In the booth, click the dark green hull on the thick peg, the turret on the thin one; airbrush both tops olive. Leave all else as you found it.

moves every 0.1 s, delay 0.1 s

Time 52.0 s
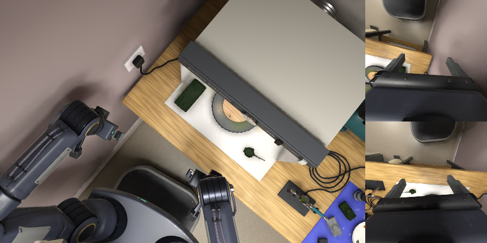C585 R516754224500600500413500549110e529669152 L438742268500600500413500549110e388669209

R500499499 L500499499
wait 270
R499500499 L499500499
R499505499e500505500 L499504499e500505500
R500512499e500512500 L500512499e500513500
R500519499e500519500 L500519499e500519500
R500524499e500521501 L500524499e500521500
R500525499e500521501 L499525499e500521500
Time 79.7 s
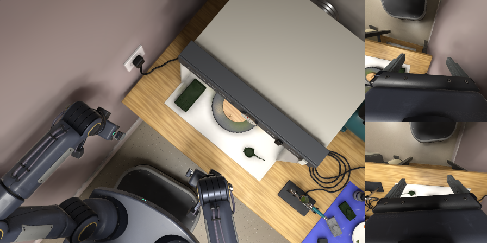C585 R516759224500600500413500549110e529674152 L438747268500600500413500549110e388674209

R500522499e500521500 L500522499e500521500
R500521499e500522500 L500521499e500521500
R500519499e500521499 L500519499e500521500
R500520499e500521499 L500520499e500521499
R500520499e500521500 L500520499e500521500
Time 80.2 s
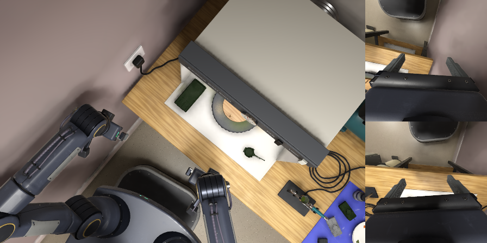C585 R516772224500600500413500549110e529685152 L438760268500600500413500549110e388686209

R500518499e500521499 L500517499e499521499
R499511499e500517498 L500510499e499518499
R499502499
hold
hold
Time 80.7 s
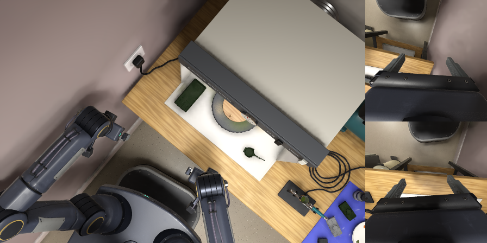C585 R516779224500600500413500549110e529694152 L438767268500600500413500549110e388695209

hold
L499500499
hold
hold
R502500499499499501460 L500500497501500499472
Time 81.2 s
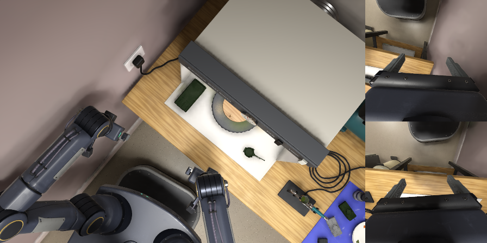C585 R516779224500600500413500549110e529694152 L437767268500600500413500549110e388694209

R504500500498498501460 L502500494503501498500
R506501500497496503460 L506501493506502496500
R510501500495494504460 L511503494508502494500
R515501501492491505465 L520506499511502493500
R518502502491489506500 L529509505513503491500
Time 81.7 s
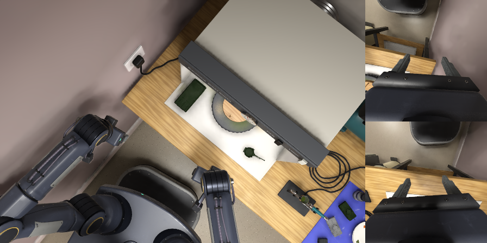C585 R519779225496600495410499544076e530695154 L440768265505600507414501551082e385695204

R521502503491488506500 L538512513514504490500
R523502504493487505500 L543513519515504490500
R526503505496486504500 L547513523515503489500
R527503505499485502500 L548513524515503489500
R526502506503486500500 L548513524515504489500
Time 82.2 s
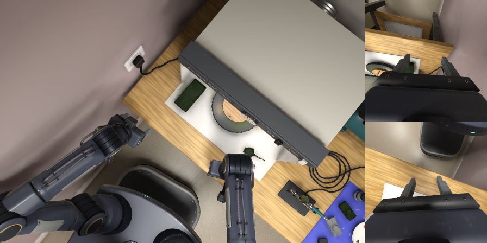C585 R531780227489597479403494522056e535699165 L461774274523592532417502556082e389694209

R525502507507486500500 L548513524515504489500
R523502508510488499500 L548512524515503490500
R521502508512489499500 L547512523514503490500
R518502508514491499500 L540510519512503491500
R516501507514492500500 L531507515510503493500
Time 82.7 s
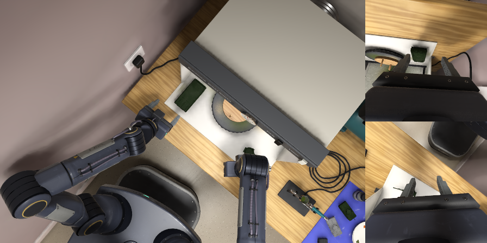C585 R544782231493599490400493497056e538700163 L486782287541575552421501562082e405695224

R514500507514493500500 L521504511507502495500
R513500507515493500500 L514503508505501496500
R512501507516493501500 L508501505
R512500507516493502500
R512500507516494503500 L500499500
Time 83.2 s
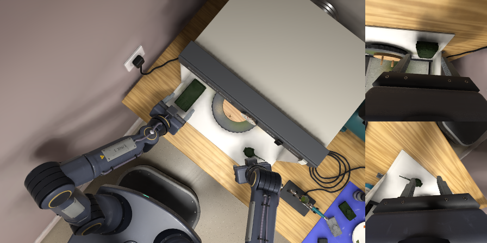C585 R552783236492598516402495482056e539699154 L497785292549565558424500565082e416696228

R511499507517494503500
R510499506516494502500
R510498506516495502500
R508499505514495502500
R507499504512496502500
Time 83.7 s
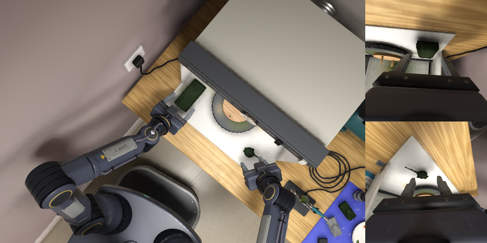C585 R558783240485589543405498470056e541699147 L498785292549564558424500564082e417696228

R504499503508497501500
R503499501505498501500
hold
R500499500501500500500
hold
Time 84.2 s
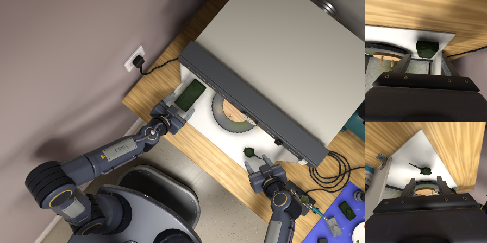C585 R560783241480582553406500465056e542700145 L498785292549564559424500564082e417696228

hold
hold
hold
R499499499
R498499499 L499499499
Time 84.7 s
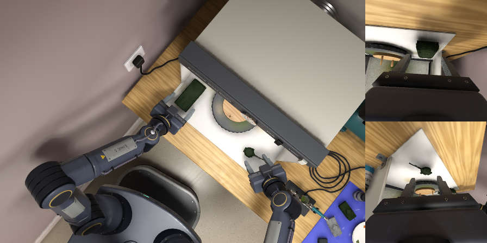C585 R560783241480582554406500465056e542700145 L498785292549564559423500564082e417696228

hold
R499499499
hold
hold
hold
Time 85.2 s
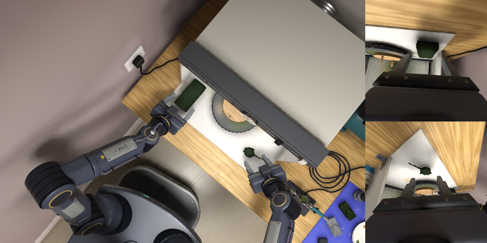C585 R560782241480582554406500465056e542700145 L497785292549564559423500564082e416696228

hold
hold
hold
hold
hold
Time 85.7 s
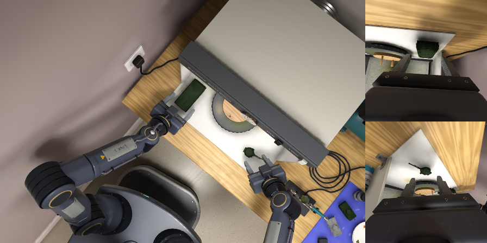C585 R560782241480582554406500465056e542700145 L497785292549564559423500564082e416696228

hold
hold
hold
hold
hold
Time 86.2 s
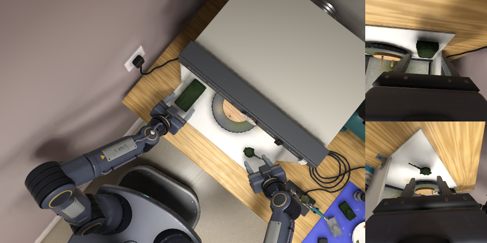C585 R560782241480582554406500465056e542700145 L497785292549564559423500564082e416696228

hold
hold
hold
hold
hold
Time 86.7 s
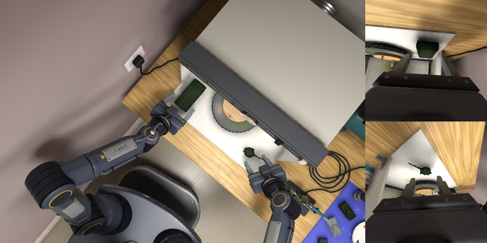C585 R560782241480582554406500465056e542700145 L497785292549564559423500564082e416696228

hold
hold
hold
hold
hold
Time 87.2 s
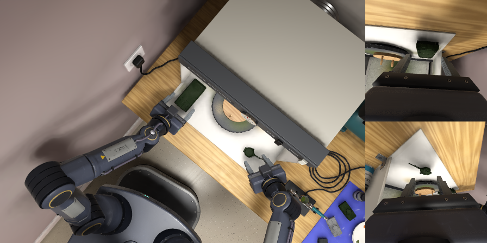C585 R560782241480582554406500465056e542700145 L497785292549564559423500564082e416696228

hold
hold
hold
hold
hold
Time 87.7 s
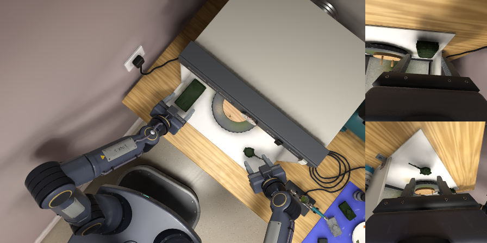C585 R560782241480582554406500465056e542700145 L497785292549564559423500564082e416696228

hold
hold
hold
hold
hold
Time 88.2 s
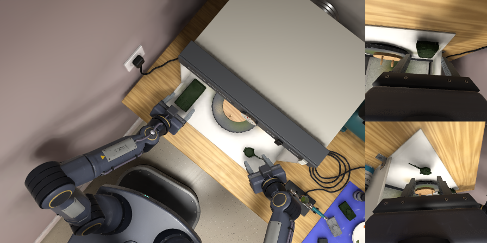C585 R560782241480582554406500465056e542700145 L497785292549564559423500564082e416696228

hold
hold
hold
hold
hold
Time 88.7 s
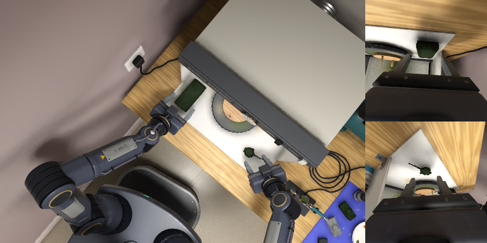C585 R560782241480582554406500465056e542700145 L497785292549564559423500564082e416696228

hold
hold
hold
hold
hold
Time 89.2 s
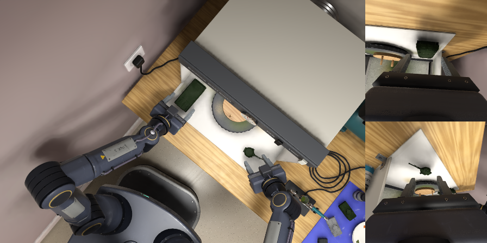C585 R560782241480582554406500465056e542700145 L497785292549564559423500564082e416696228

hold
hold
hold
hold
hold
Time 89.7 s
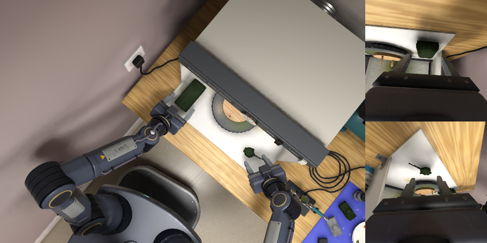C585 R560782241480582554406500465056e542700145 L497785292549564559423500564082e416696228

hold
hold
hold
hold
hold
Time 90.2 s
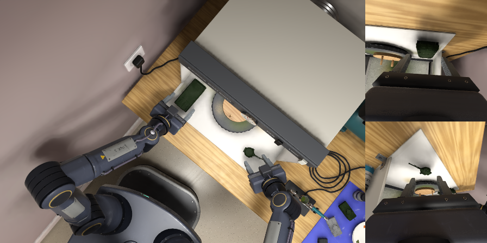C585 R560782241480582554406500465056e542700145 L497785292549564559423500564082e416696228

hold
hold
hold
hold
hold
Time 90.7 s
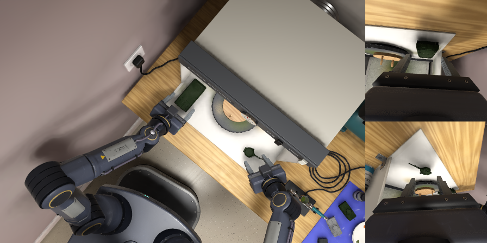C585 R560782241480582554406500465056e542700145 L497785292549564559423500564082e416696228

hold
hold
hold
hold
hold
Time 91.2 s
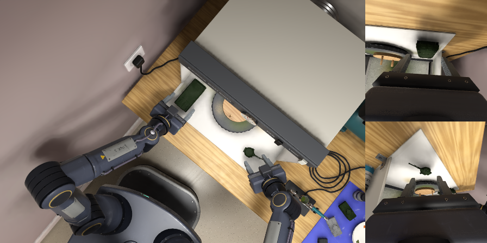C585 R560782241480582554406500465056e542700145 L497785292549564559423500564082e416696228

hold
hold
hold
hold
hold
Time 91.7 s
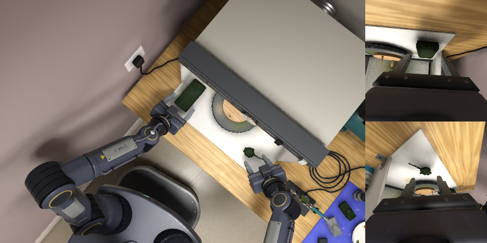C585 R560782241480582554406500465056e542700145 L497785292549564559423500564082e416696228

hold
hold
hold
hold
hold
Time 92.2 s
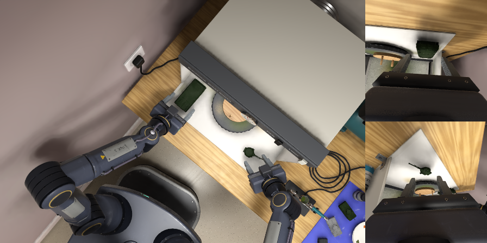C585 R560782241480582554406500465056e542700145 L497785292549564559423500564082e416696228

hold
hold
hold
hold
hold
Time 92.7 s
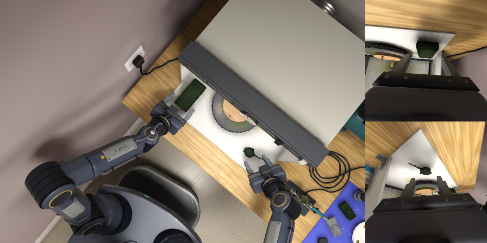C585 R560782241480582554406500465056e542700145 L497785292549564559423500564082e416696228

hold
hold
hold
hold
hold
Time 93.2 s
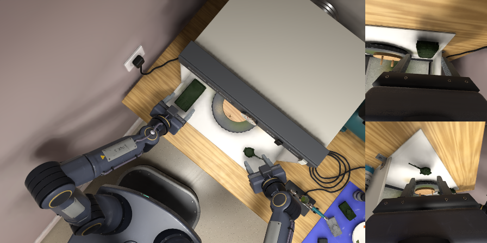C585 R560782241480582554406500465056e542700145 L497785292549564559423500564082e416696228

hold
hold
hold
hold
hold
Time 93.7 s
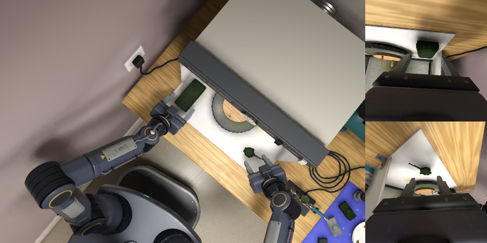C585 R560782241480582554406500465056e542700145 L497785292549564559423500564082e416696228

hold
hold
hold
hold
hold
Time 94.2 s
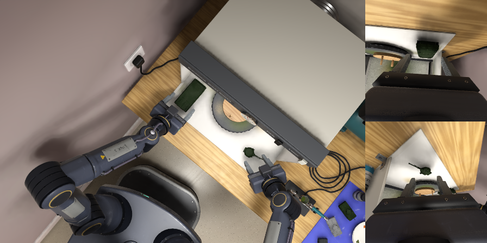C585 R560782241480582554406500465056e542700145 L497785292549564559423500564082e416696228

hold
hold
hold
hold
hold
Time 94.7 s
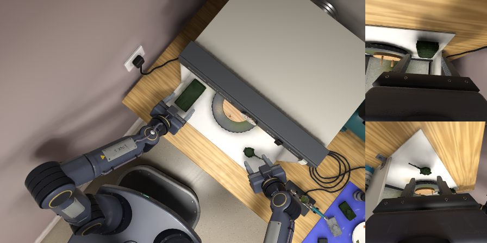C585 R560782241480582554406500465056e542700145 L497785292549564559423500564082e416696228

hold
hold
hold
hold
hold
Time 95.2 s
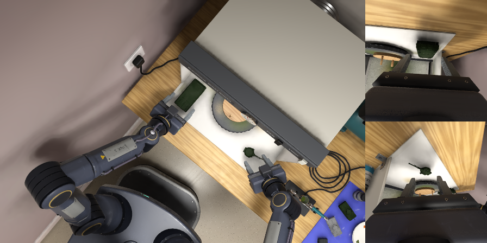C585 R560782241480582554406500465056e542700145 L497785292549564559423500564082e416696228

hold
hold
hold
hold
hold
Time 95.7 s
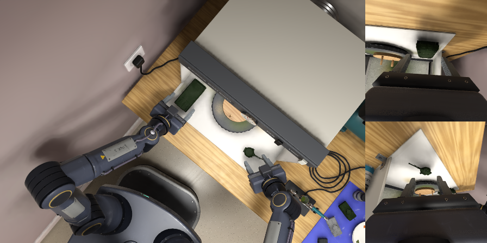C585 R560782241480582554406500465056e542700145 L497785292549564559423500564082e416696228

hold
hold
hold
hold
hold
